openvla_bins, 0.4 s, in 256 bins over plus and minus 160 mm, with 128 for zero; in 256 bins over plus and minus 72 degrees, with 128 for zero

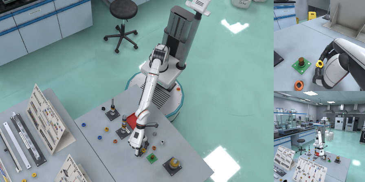R 48 432 1842, 28 72 64, -59 65 -48, 12, tips 24 42 154, 25 87 156, 9 64 89, -14 60 80, -31 59 72. Base. Camera 1805, 8 -54 -84

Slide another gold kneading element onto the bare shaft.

126 88 115 127 139 145 0 128 128 128 128 128 128 128 128 128 128 128 128 128 128 128 128 128 128
